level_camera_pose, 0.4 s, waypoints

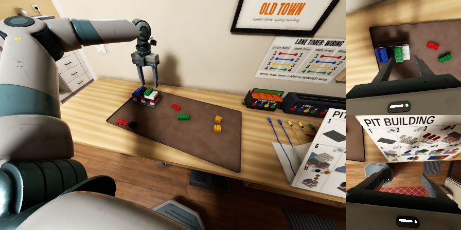R 543 246 80, 0 100 0, 92 0 -39, 128. L -136 355 598, 0 100 0, 95 0 -32, 72. Base. Head 23 46. Camera 499, 0 72 70, 100 0 0
R636561270500600500592500461128 L466589400500600500595500468072 B500500500 E500500

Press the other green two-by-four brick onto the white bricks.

R636562270500600500592500461128 L498600376500600500599500490074
